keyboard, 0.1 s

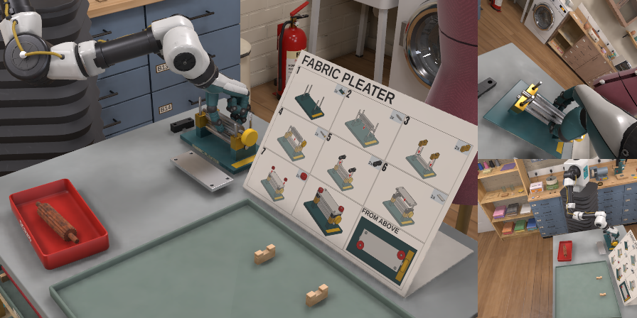R -27 717 1318, 6 99 -8, 78 0 62, 24, tips 15 27 124, 24 65 125, 7 66 126, -10 42 56, -22 41 51. Base. Camera 786, 0 52 85, 100 0 0

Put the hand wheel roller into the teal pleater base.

> r6 z11 thumb 0 -4 0 index -1 5 0 middle 0 4 0 ring 0 -1 2 little 0 0 2
